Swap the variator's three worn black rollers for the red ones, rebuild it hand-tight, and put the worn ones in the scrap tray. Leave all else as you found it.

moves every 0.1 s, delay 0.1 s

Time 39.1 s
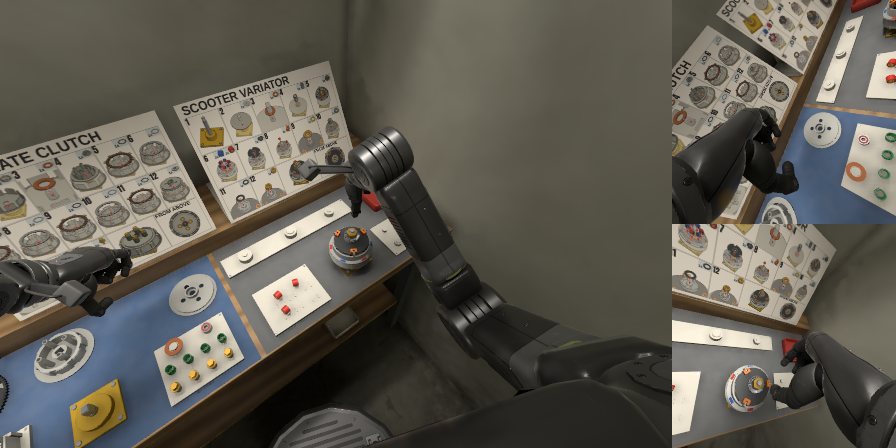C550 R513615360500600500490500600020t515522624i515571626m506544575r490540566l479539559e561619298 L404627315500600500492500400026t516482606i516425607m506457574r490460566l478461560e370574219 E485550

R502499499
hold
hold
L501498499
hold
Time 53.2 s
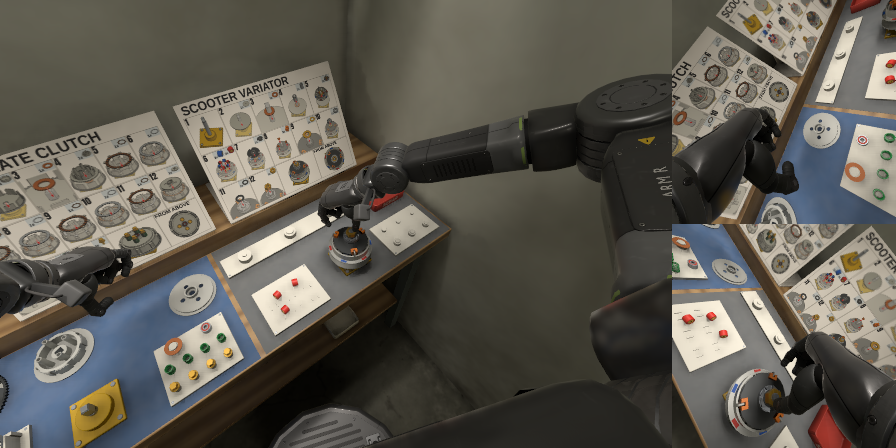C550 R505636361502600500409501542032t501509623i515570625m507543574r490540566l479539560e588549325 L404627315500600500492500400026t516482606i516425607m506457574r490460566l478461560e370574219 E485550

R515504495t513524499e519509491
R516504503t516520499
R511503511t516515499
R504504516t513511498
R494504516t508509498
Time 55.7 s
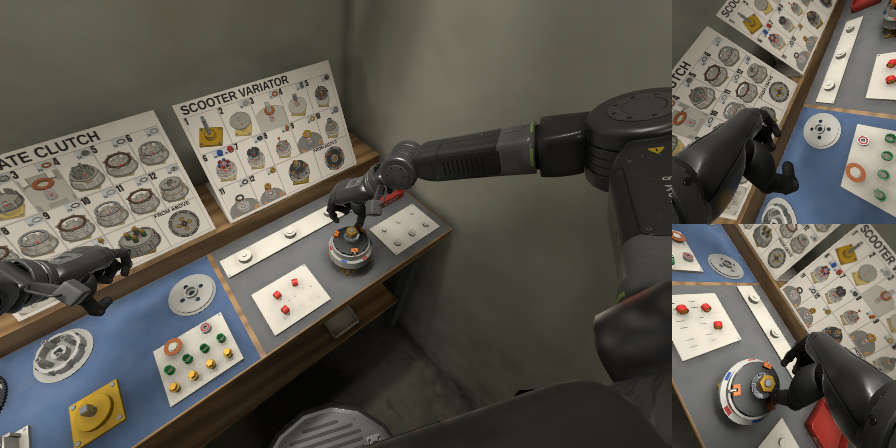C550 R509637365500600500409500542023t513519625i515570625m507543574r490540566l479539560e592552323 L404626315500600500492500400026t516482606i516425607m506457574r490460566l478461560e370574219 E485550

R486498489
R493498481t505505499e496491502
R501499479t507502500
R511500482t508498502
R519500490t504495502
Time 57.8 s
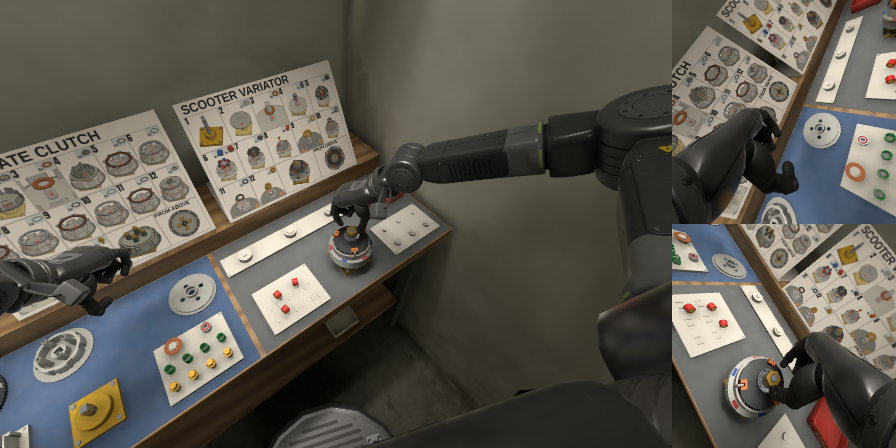C550 R511637364501600500409501542018t515522625i516567625m506543574r490540566l479539559e594551322 L404626315500600500492500400026t516482606i516425607m506457574r490460566l478461560e370574219 E485550

R481499501
R483499491t503504500
R489498483
R498499478t506502500
R509499482e509494496
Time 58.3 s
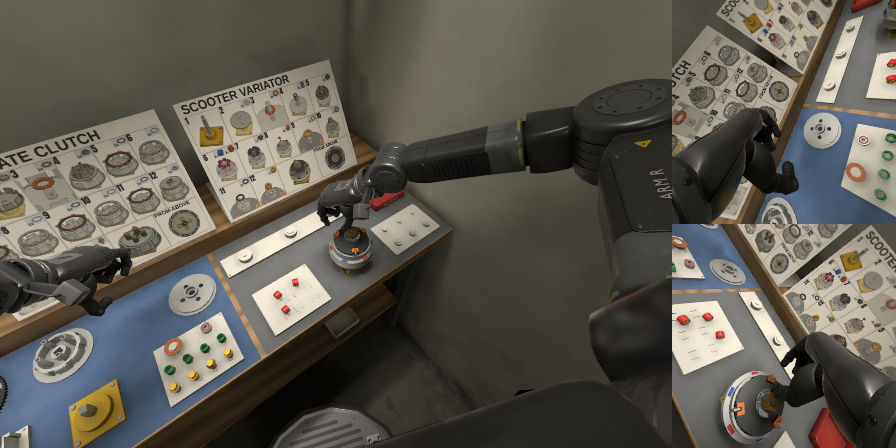C550 R504637361500600500409500541014t514527624i515570626m506543574r490540566l478539560e589551325 L404626315500600500492500400026t516482606i516425607m506457574r490460566l478461560e370574219 E485550

R516499490t502498500e514495494
R519499500t500498500e513498495
R518500508t499498500e510501496
R511499515t496498500e504502498
R502499519t495500500e496504502
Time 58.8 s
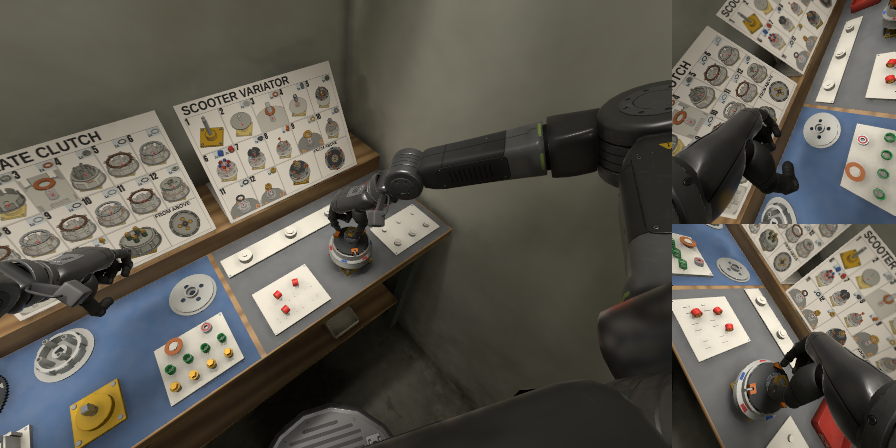C550 R511637360500600500409500542019t519522625i515570626m506543574r490540566l478539560e594550323 L404627315500600500492500400026t516482606i516425607m506457574r490460566l478461560e370574219 E485550

R491499516t496503500
R484499510
R483499500t500504500
R485498491
R491499483t503502500
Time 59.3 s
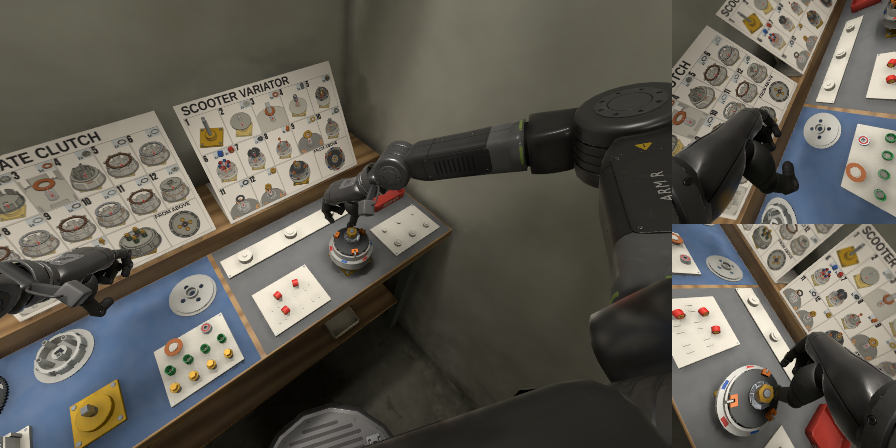C550 R506638365500600500409500542016t512525625i515570626m506543574r490540566l478539560e589551324 L404627315500600500492500400026t516482606i516425607m506457574r490460566l478461560e370574219 E485550

R500499480e507502497
R510500483t503498500
R517500490
R520499499t500496500
R521499506t499496500
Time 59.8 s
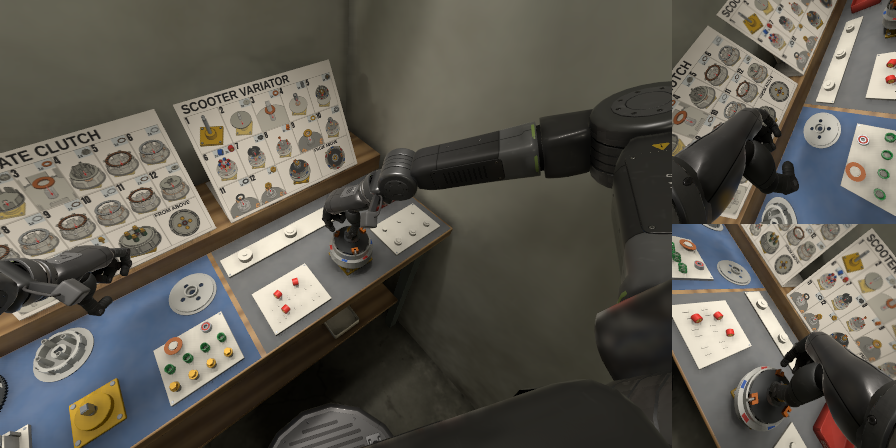C550 R508637358500600500409500542015t517526624i515570626m506543574r490540566l478539560e593551323 L404626315500600500492500400026t516482606i516425607m506457574r490460566l478461560e370574219 E485550

R517497509
R511495508t498498500i500501500
R504496501t499500500
R500498494
R499499493
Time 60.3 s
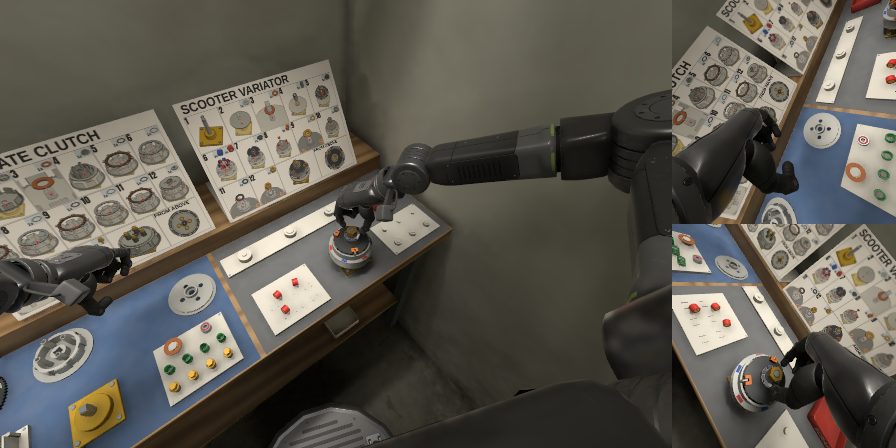C550 R514636360500600500409500542019t515522624i515570626m506543574r490540566l478539560e597551320 L404626315500600500492500400026t516482606i516425607m506457574r490460566l478461560e370574219 E485550

hold
hold
hold
R501499499500510500500e502503498
R501500498500519500500e506513496
R500499499500524500500e509522494
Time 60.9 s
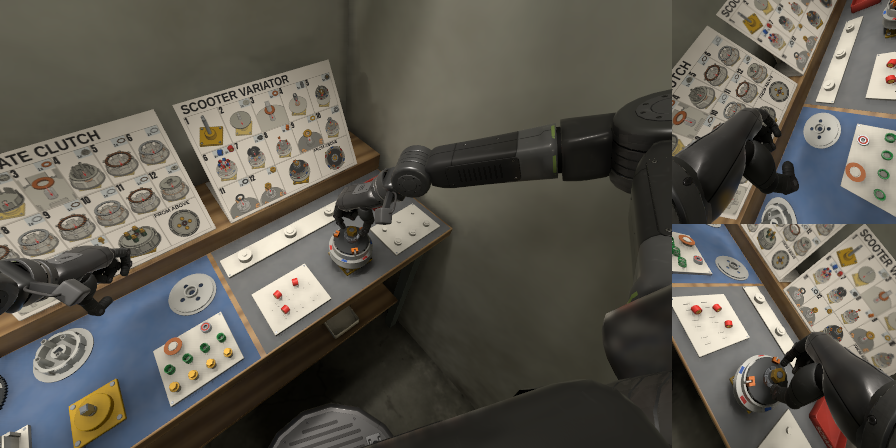C550 R514636359501600500411501546019t515523624i515571626m506543574r490540566l478539560e598551320 L404626315500600500492500400026t516482606i516425607m506457574r490460566l478461560e370574219 E485550

R500500500500524500500e507529494
R501501500501518501500
R501502500
hold
hold
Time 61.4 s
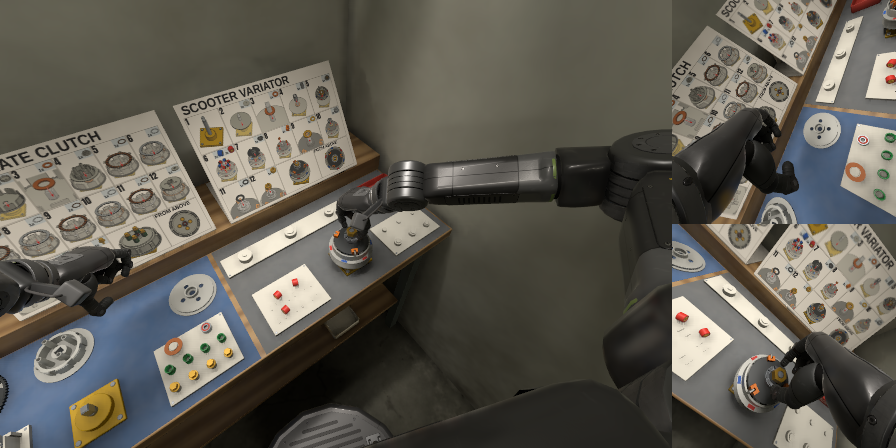C550 R513637359500600500430500572019t515523624i515571626m506543574r490540566l478539560e601561318 L404627315500600500492500400026t516482606i516425607m506457574r490460566l478461560e370574219 E485550

hold
Rt500505500i500494500
hold
Rt500505500i500494500
Rt500504500i500493500
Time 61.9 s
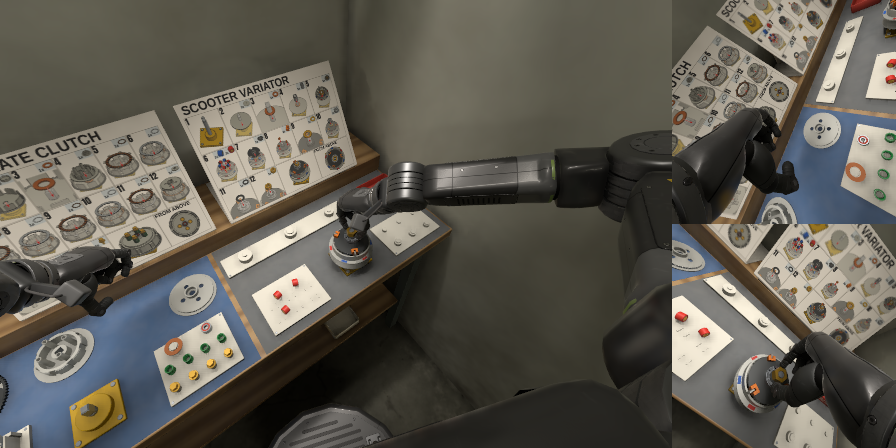C550 R513637359500600500430500571013t515527624i516566626m506543574r490540566l478539560e601561318 L404627315500600500492500400026t516482606i516425607m506457574r490460566l478461560e370574219 E485550

Rt499504500i500493500
Rt499504500i500495500
R501499499500497500500t500502499i501495498r500500499
R501497499500490500500t501506498i501491497m500500499r500500498l501500498
R502495500500484500500t502511497i502487496m501500497r500500497
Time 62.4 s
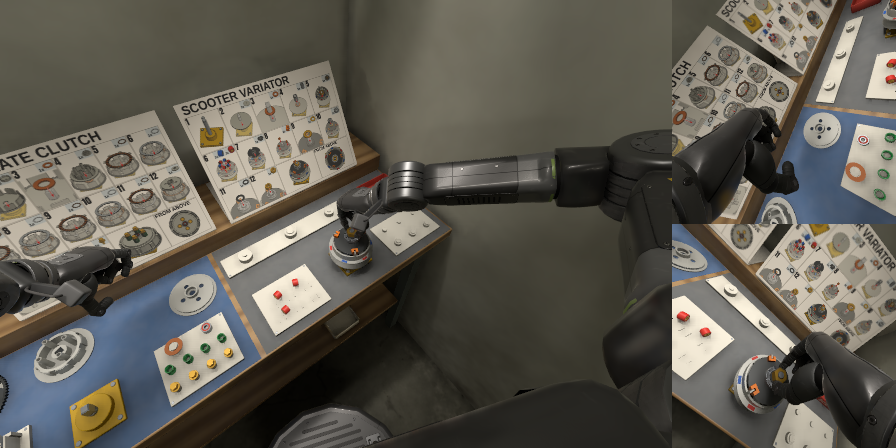C550 R513637359500600500428500569009t515529625i516563626m506543574r490540566l478539560e601561318 L404627315500600500492500400026t516482606i516425607m506457574r490460566l478461560e370574219 E485550

R502493499500482500500i502487496r500500497l501501497
R501490499500486500500t501511497m500500497r500500497l501500497
R501484500500492500500m500500497r500500497
R502481504m500500497r500500497l500500498
R505484515m500500497r500500497l500500498
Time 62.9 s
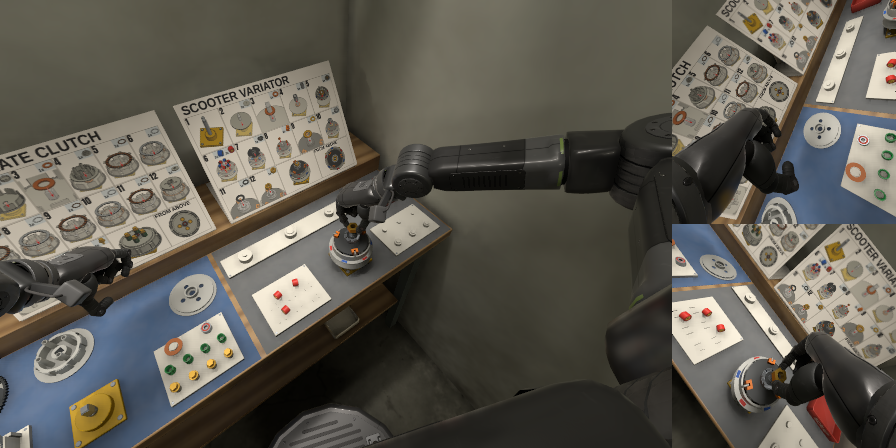C550 R514632360500600500414500551008t516529624i516561626m506543570r490540562l479539556e601556318 L404627315500600500492500400026t516482606i516425607m506457574r490460566l478461560e370574219 E485550

R508491528
R511498542m500500497r500501497l500501498
R513508548
R512521545
R509535534m500501497r500501498l500501498e479524509
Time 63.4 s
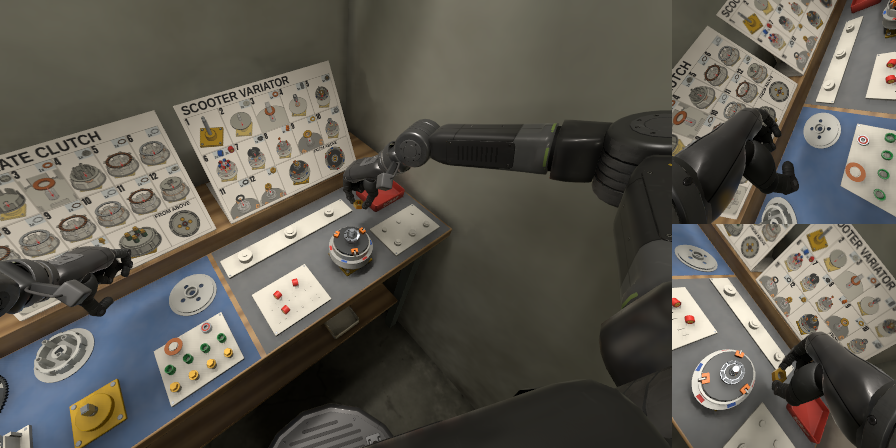C550 R518632378500600500414500551008t515529624i516561626m507543566r490541558l479540553e598557320 L404627315500600500492500400026t516482606i516425607m506457574r490460566l478461560e370574219 E485550

R505547518e480528506
R503552505e484530502
R501550499m500501499r499501499l500501499e486531499
R501541499e488526498
R500528499
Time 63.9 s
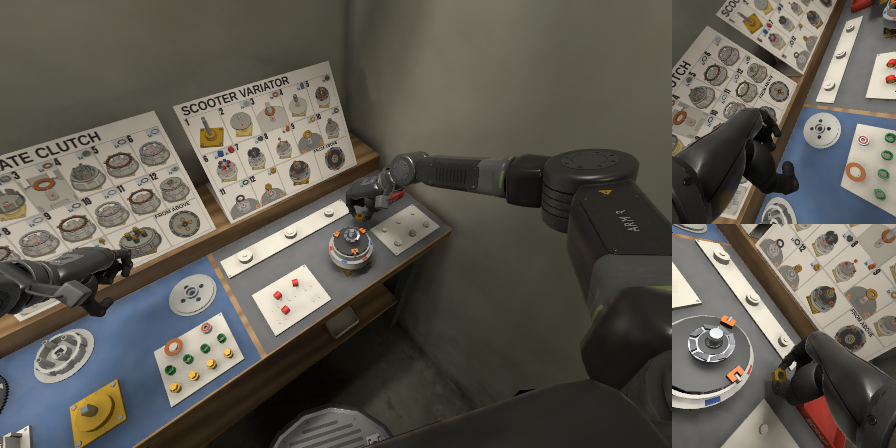C550 R520655385500600500414500551009t515529624i516561626m507545563r490542556l478542551e588571322 L404627315500600500492500400026t516482606i516425607m506457574r490460566l478461560e370574219 E485550

R501516499
R501510499
R501508499
hold
R500500499t501507498i501493498
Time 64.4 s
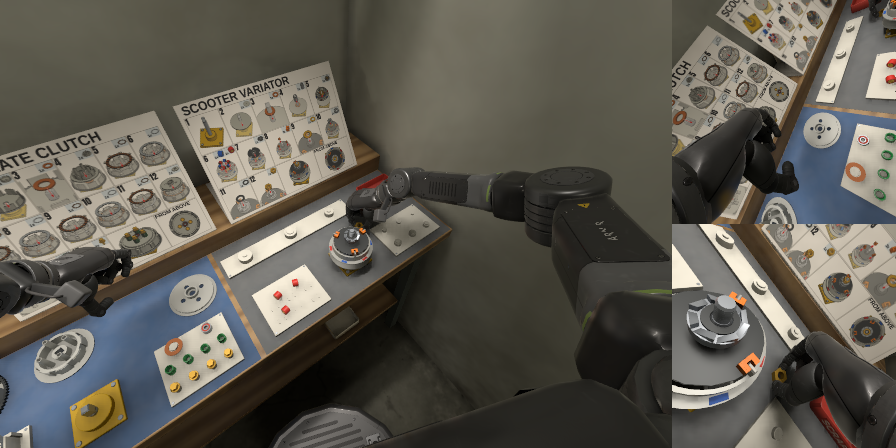C550 R520664385500600500414500551009t515529624i516561626m507545563r490542556l478542551e585578322 L404627315500600500492500400026t516482606i516425607m506457574r490460566l478461560e370574219 E485550

Rt500501500i500499500
Rt500499500i500501500
Rt500499500i500502500
Rt500498500i500502500
Rt500498500i500503500
Rt500493500i499510500m500499503r500499502l500499502
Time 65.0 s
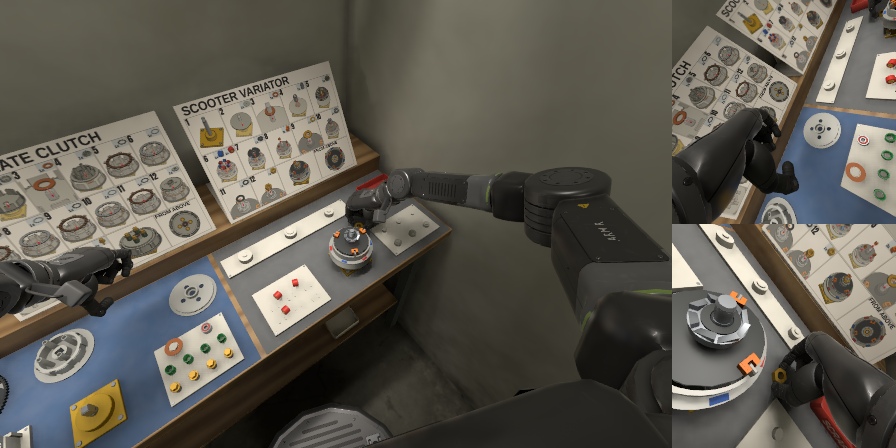C550 R520664385500600500414500551012t515527624i516563626m507545563r490542556l478542551e585578322 L404627315500600500492500400026t516482606i516425607m506457574r490460566l478461560e370574219 E485550

Rt500494500i499512499m500499504r500499503l500499503
Rt500497500i499511499m500498508r500498507l501498506
Ri500503499m500499507l501499503
Ri500498500m500500506r500500504
R501500499m500500504r500500502l500500502
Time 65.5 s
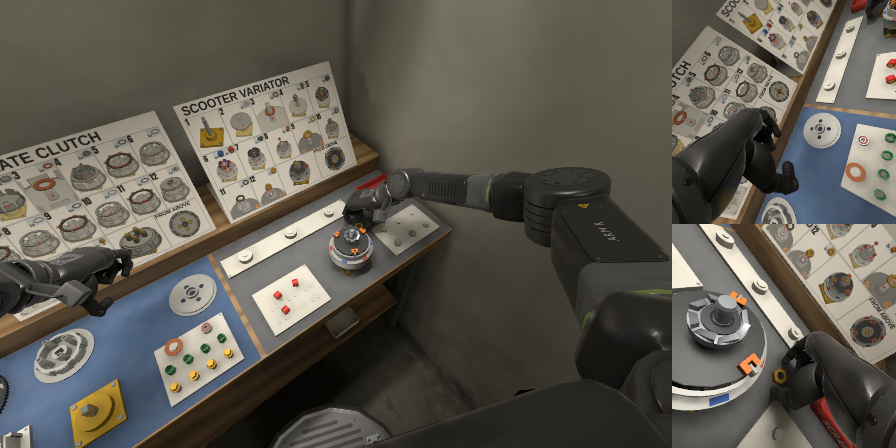C550 R520664385500600500414500551023t515521624i515576625m507543570r490540562l478540556e585578322 L404627315500600500492500400026t516482606i516425607m506457574r490460566l478461560e370574219 E485550

R501501499r500500502
Rr500500502
Ri500499500r500500502l500500502
hold
Rl501500501
hold
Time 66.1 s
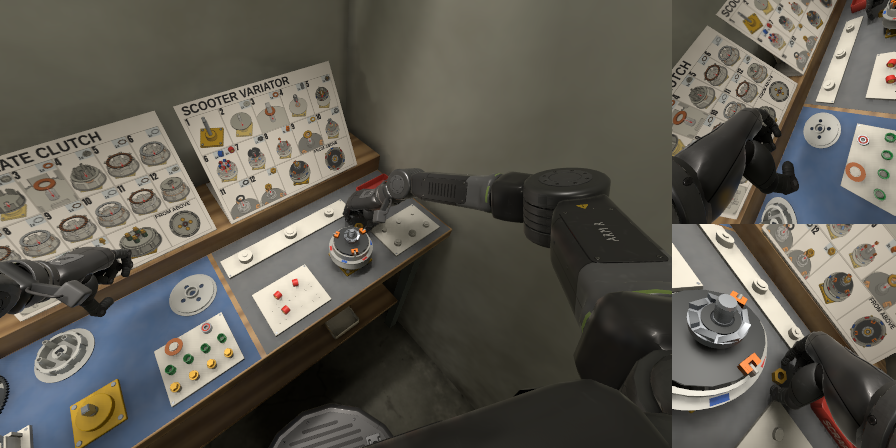C550 R520664385500600500414500551021t515522624i515573625m507543574r490540566l478540559e585578322 L404627315500600500492500400026t516482606i516425607m506457574r490460566l478461560e370574219 E485550

R501494499i500499500l501499501
R501485499t499497500i500501500
R500474500t500494500i500505500
R501466500
R501456499i500504500e512471503
R501448499e513466502
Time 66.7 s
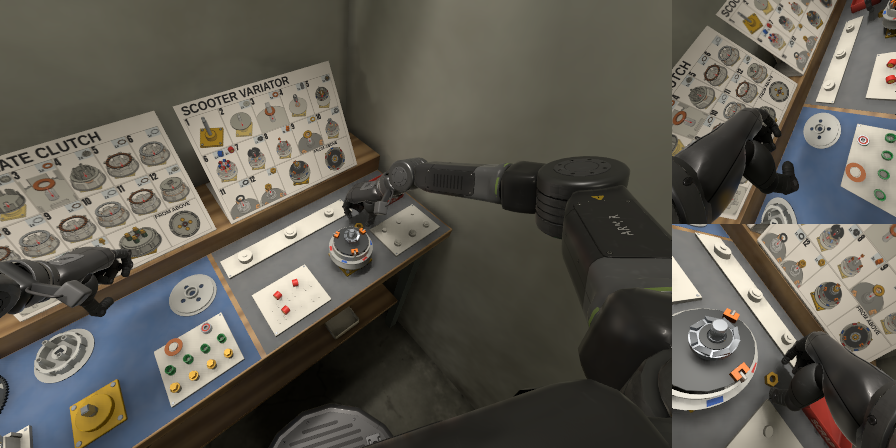C550 R520655385500600500414500551027t515517624i515576625m507543574r490540566l479539560e588573322 L404627315500600500492500400026t516482606i516425607m506457574r490460566l478461560e370574219 E485550

R499446492500503500500
R496450483499506500500
R493467471499510500500
R492486462499514500500e514488493
R490500455499517500500e516509490
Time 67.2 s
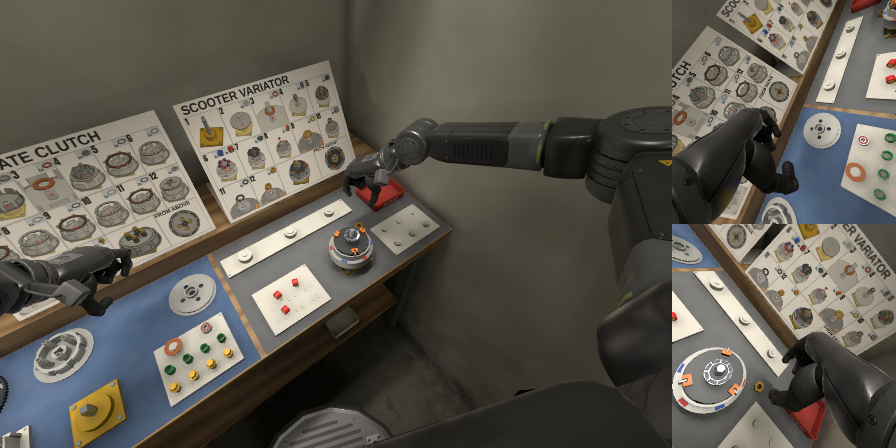C550 R518631379500600500418500558029t515516624i515578625m507543574r490540566l479539560e596555321 L404626315500600500492500400026t516482606i516425607m506457574r490460566l478461560e370574219 E485550

R489503452500519500500e513518491
R490501460501516500500
R494500478500509501500
hold
hold
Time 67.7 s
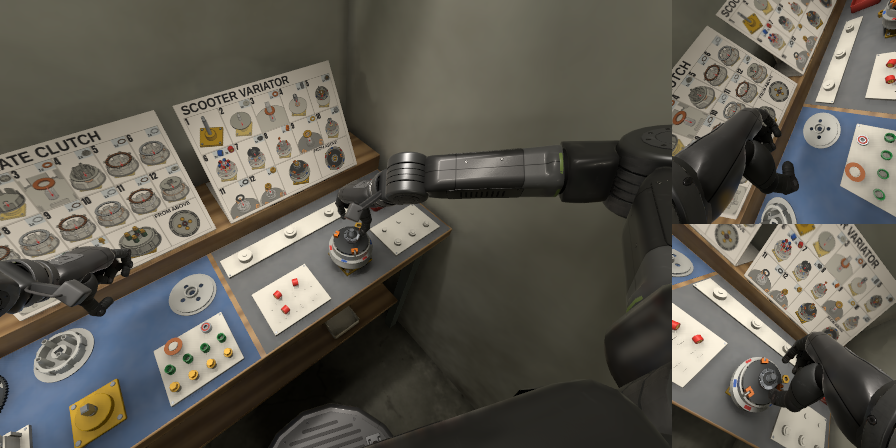C550 R513631360500600501436500577029t515516624i515578625m507543574r490540566l479539560e601560318 L404626315500600500492500400026t516482606i516425607m506457574r490460566l478461560e370574219 E485550

R501500500500500500500
hold
hold
R501509500
R500518500
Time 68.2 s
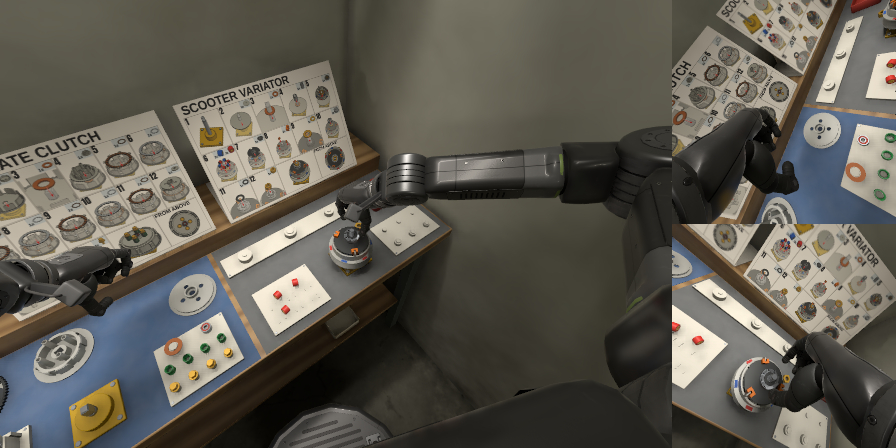C550 R514632359500600500436500577029t515516624i515578625m507543574r490540566l479539560e601560318 L404627315500600500492500400026t516482606i516425607m506457574r490460566l478461560e370574219 E485550

R500520499
R500515499
R501513500
R501512499
R501508499
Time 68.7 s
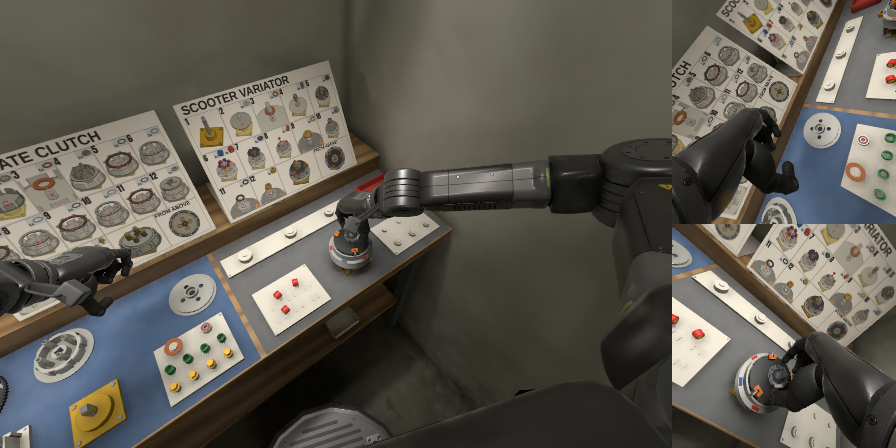C550 R513640360500600500436500577029t515516624i515578625m507543574r490540566l479539560e600564318 L404627315500600500492500400026t516482606i516425607m506457574r490460566l478461560e370574219 E485550

hold
hold
Rt500504500i500498500
Rt500506500i500495500
hold
Rt500505500i500496500
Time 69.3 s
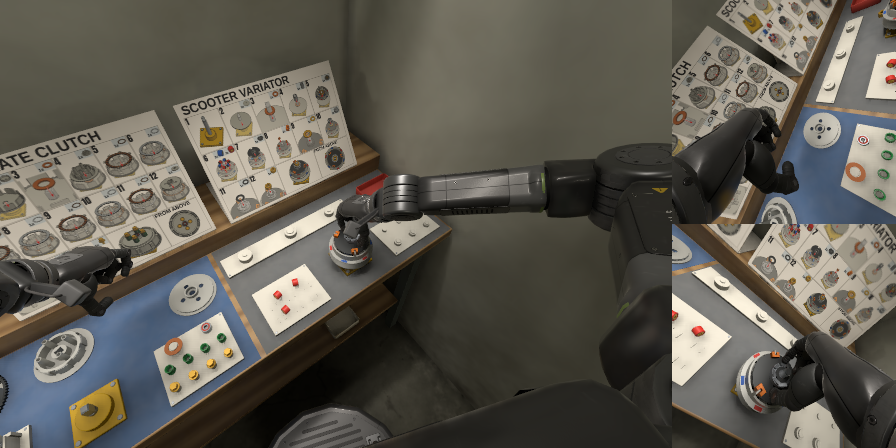C550 R513642360500600500436500577025t515519624i515576625m507543574r490540566l479539560e600566318 L404627315500600500492500400026t516482606i516425607m506457574r490460566l478461560e370574219 E485550

Rt500504500i500496500
Rt500499500i500496500
Rt500503499
Rt500509498i501492498m500500498r500500498l500500498
Rt501515497i502488497m500500497r500500497l501500497
Ri502487497m500500497
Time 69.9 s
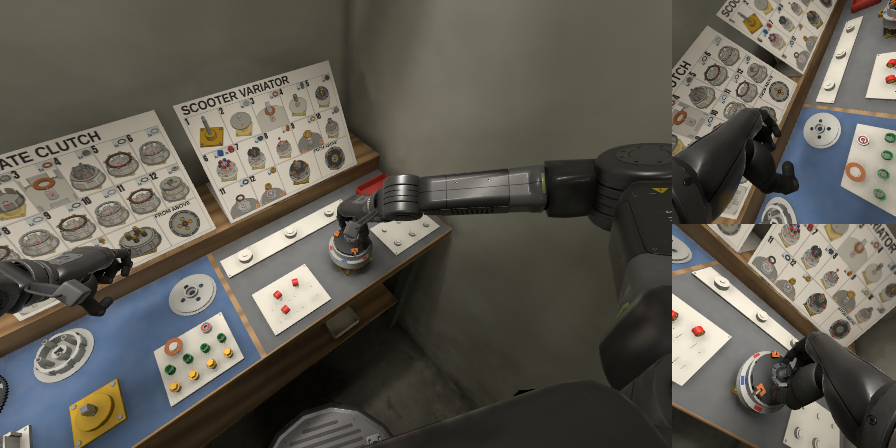C550 R514642360500600500436500577020t515522624i515571625m507543574r490540566l479539559e600566318 L404627315500600500492500400026t516482606i516425607m506457574r490460566l478461560e370574219 E485550

Rt501515497i501487497m500500497r500500497l501501497
R500496500m500500497r500500497
R500493500m500500497l500500498
R501491500m500500497r500500497l500500498
R501490499
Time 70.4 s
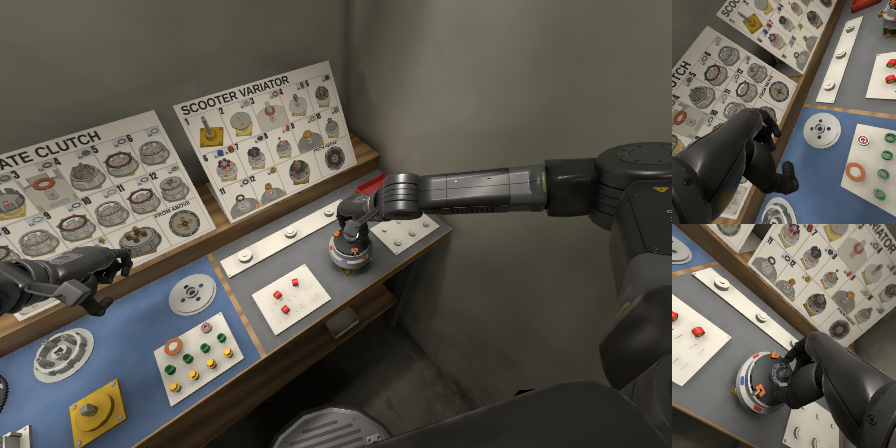C550 R513641360500600500436500577019t515523624i515571625m507543568r490540561l479540555e600565318 L404627315500600500492500400026t516482606i516425607m506457574r490460566l478461560e370574219 E485550

R501485499m500500497r500501497l500501498
R501480499
R503477500e504486499
R508478502m500501498r500501498l500501498
R522486506
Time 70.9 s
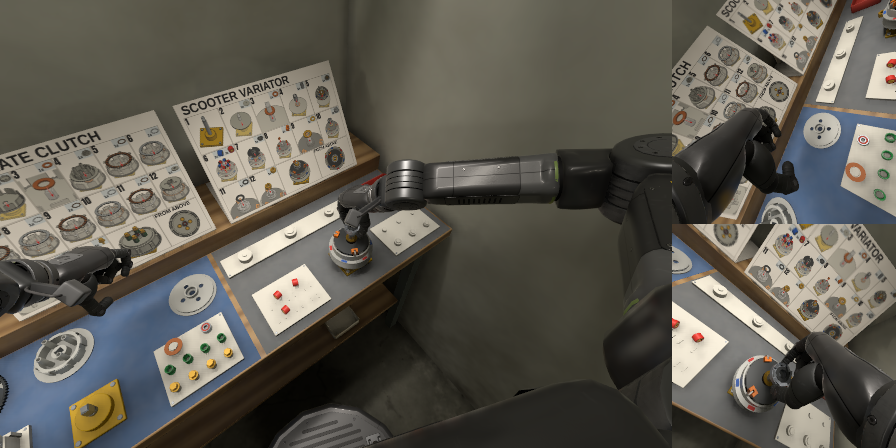C550 R514634360500600500436500577018t515523624i515571625m507543565r490541558l478541553e602561317 L404627315500600500492500400026t516482606i516425607m506457574r490460566l478461560e370574219 E485550

R536495510
R547500514m500501499r500502499
R552503515
R551508515e521495481
R545513513
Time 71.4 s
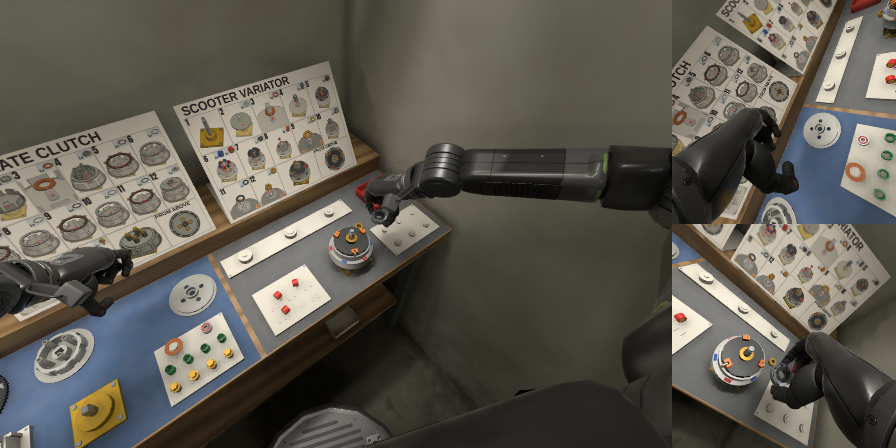C550 R532631365500600500436500577019t515523624i515571625m507545563r490543556l478541551e612558309 L404627315500600500492500400026t516482606i516425607m506457574r490460566l478461560e370574219 E485550

R532523509
R519532505
R507538502500500499500
R502536500
R500523499
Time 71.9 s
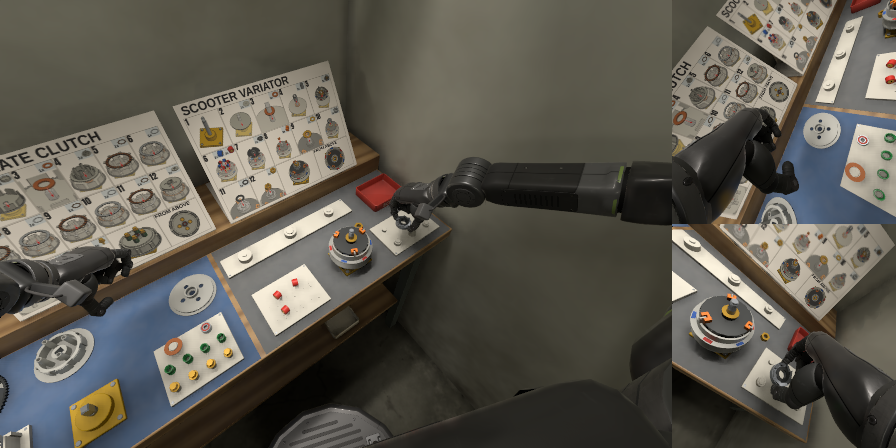C550 R546644370500600500436500577019t515523624i515571625m507545563r490543556l478541551e615560306 L404627315500600500492500400026t516482606i516425607m506457574r490460566l478461560e370574219 E485550

hold
hold
hold
hold
R500512500
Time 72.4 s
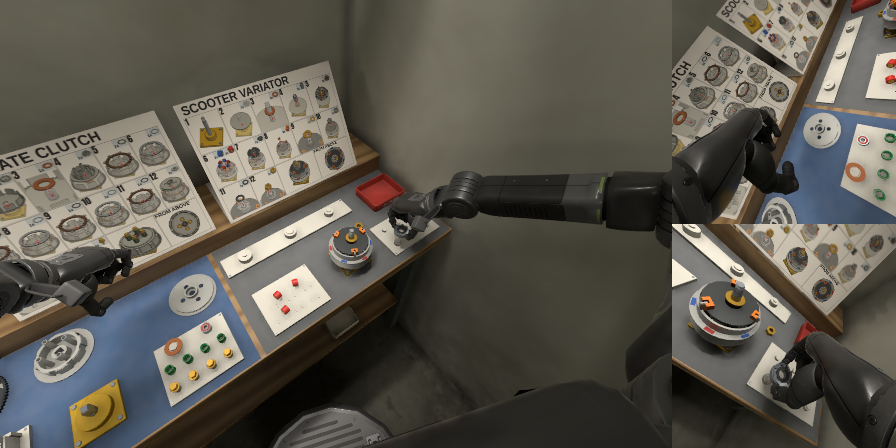C550 R546650370500600500436500577019t515523624i515571625m507545563r490543556l478541551e614563307 L404627315500600500492500400026t516482606i516425607m506457574r490460566l478461560e370574219 E485550

R499524500 L504499501t500498500i500502500
R499524499 L521500508500502500500t500496499i500504499r500500499l501500499
R499514499 L540501516500503500500t500498500i500502500r499500500l501500500
R500508500 L550502520500504500500t501496499i501505499m500500499r500500499l500500499
R500506500 L552502521500504500500t501490498i501510497m500500497r500500497l500500498
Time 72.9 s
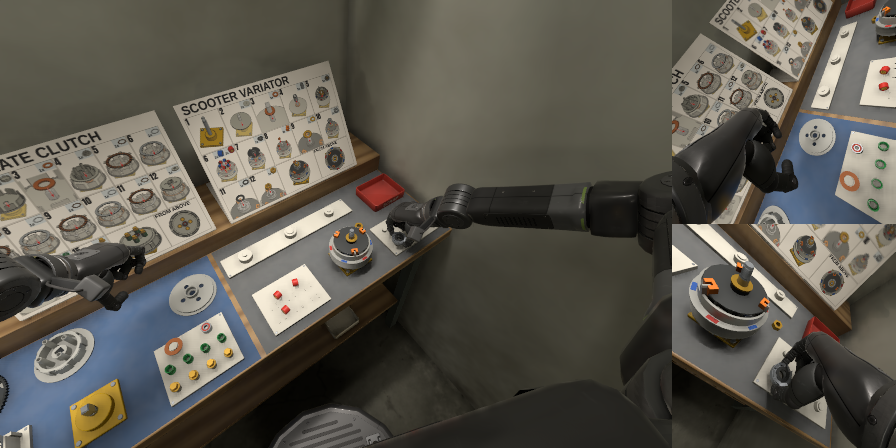C550 R546659369500600500436500577019t515523624i515571625m507545563r490543556l478541551e611568309 L412627318500600500490500400022t516479606i517427607m506457574r490460566l479461559e372580225 E485550

Re498499502 L552502520500504500500t500501500i500501500m500500501r501500500l500501500
R500501499t501511498i502490498 L551501520500504500500i499496501m500500501r500500501l500500501
Rt500504499i500497499 L551501520500504500500i499493502
R500498499t500499500i500501500 L551502520500504500500t500503501
R500494499t500499500i500501500 L551502520501503500500
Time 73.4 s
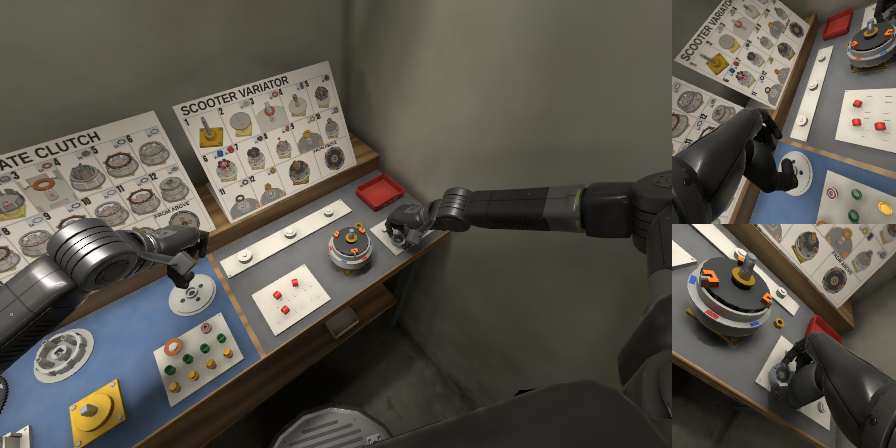C550 R546661370500600500436500577020t515523624i515571625m507545563r490543556l478541551e610568309 L438628329500600499483500401021t516479606i517428607m506457574r490460566l478461559e383594246 E485550

R500488499t500498500i500501500 L551501520501503500500e532511539
R500479499t500498500i500502500 L551502519501504500500
R500471499t500494500i500505500m500499502r500499501l500499501 L550501519501504500500
R500460502500499500500t500495500m500499506r500499502l501498503 L550502519500504500500
R502453506500497500500t500504500i500497500m499499511r500497510l501498509 L551501520500504500500
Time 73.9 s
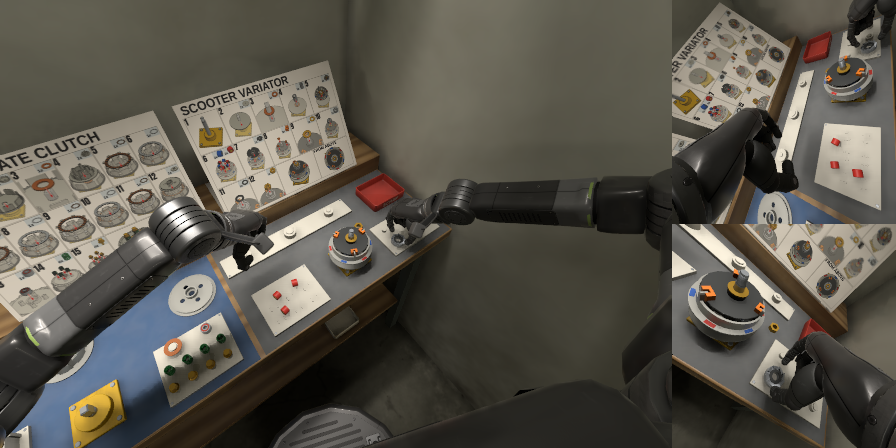C550 R546654369500600500436500577025t515519624i515575625m507545563r490543556l478541551e612564308 L464630340500600500477500403023t516480607i517427607m506457574r490460566l478461560e400601266 E485550

R506454518500494500500t500512500i500490500 L551501520501504500500
R509462526500491500500t500513500i500489500 L551502519501504500500
R506477520500493500500t500504500i500494500m500500502 L550502520501503500500
R501490508t501504499i501495499m501500500r500501500l500500499 L551502520500503499500e543493524
Rt500501500i500499500m500500501l500500499 L550502519501504499500
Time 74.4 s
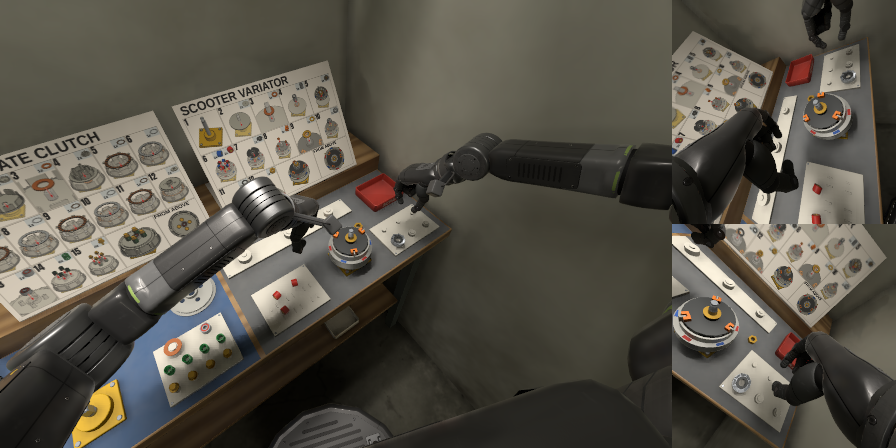C550 R549635378500600500429500571012t515528624i515567625m506543574r490540566l479539560e614557307 L491632350500600499470499405023t516480607i517427607m506457574r490460566l478461560e422601280 E485550

R499498498500500500500t500503500i500496500l500499500 L547503518501504500500e540486520
Ri500498501r500500501l500500501 L537510514e529483517
Rt500499500i500501500 L525516509501501499500e517483513
Rt501506499i501495499m500500499r500500499l500501499 L511513504501501499500e507490507
R499499499t500501500i500498500m500501500r499500500l501500500
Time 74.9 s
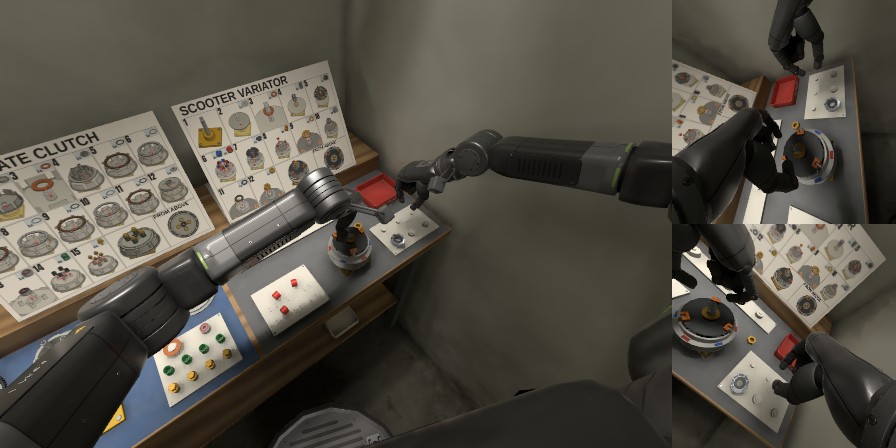C550 R548634378500600500429500570008t515530624i516564626m506543574r490540566l479539560e613557307 L512636359499600500465499406023t516480607i517427607m506457574r490460566l478461560e438594290 E485550

Rt500504499i500495499m500500499r500500499l500500499
Rt501508498i501491498m500500497r500500498l500500498
Rt500498500i500501500m500500501r500500501l500500501
Rm500500501r500500501l500500501
Rt499494502i499506502
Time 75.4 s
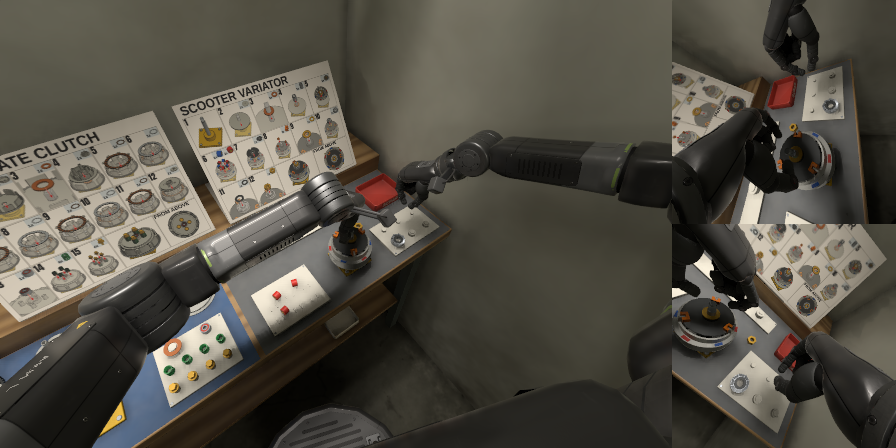C550 R548634378500600500429500570000t516537623i516557624m506544572r490540564l478539558e613557307 L513637359500600500465500406023t516480607i517427607m506457574r490460566l478461560e439593290 E485550

R498498498 L498499498
L497499498
hold
hold
hold
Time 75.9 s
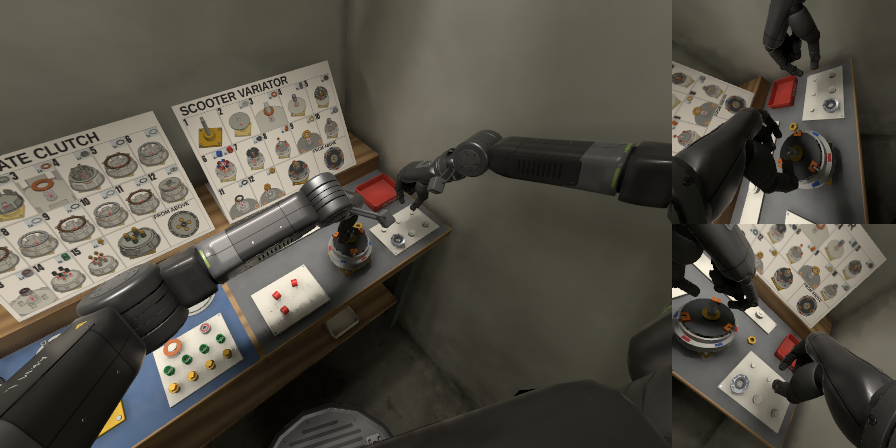C550 R548634378500600500429500570007t515531625i516563626m506544574r490540566l478539560e613557307 L512638359500600500465500406023t516480607i517427607m506457574r490460566l478461560e438594290 E485550

L500507499t500498500i500501500e501497502
L500515499t500496499i500504499m500500497r500500498l501500498e501496503
L499516499t500498500i500501500m500499500r500500501l501500500e500496502
L498513499500499500500t500501500m500500501r500500501e501497502
L499511499r500500501e502497502
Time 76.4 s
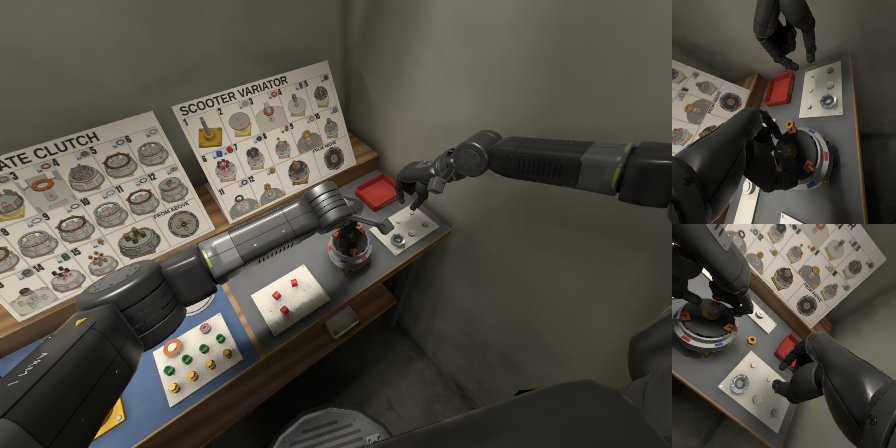C550 R548634378500600500429500570007t515531625i516563626m506544574r490540566l478539560e613557307 L512643359500600500465500406019t516477606i517429607m506456573r490460565l479461559e438593291 E485550

L499510499t500501500e502498501
Le502499501
L500501498
hold
hold
Lt500498500i500502500
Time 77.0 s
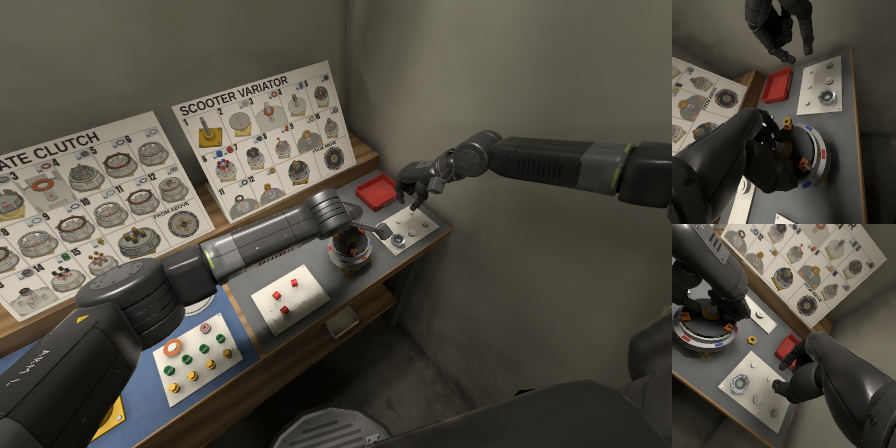C550 R548634378500600500429500570007t515531625i516563626m506544574r490540566l478539560e613557307 L512647359500600500466500406021t516478606i517428607m506456574r490460566l479461560e438592291 E485550

Lt501495500i501505500
hold
Li501505500
Lt500498500i500504500
Li500504500
Lt500502500i499500500
